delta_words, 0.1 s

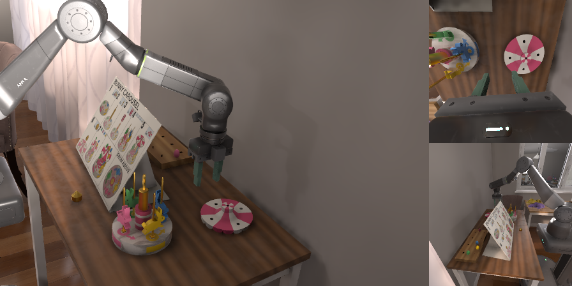R 41 604 986, -1 100 0, 83 1 56, 50. Base. Camera 1570, 5 45 89, 99 -10 0

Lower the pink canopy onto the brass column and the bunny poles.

R right 42 down 26 away 32 tipright 1 open 4 B500500500
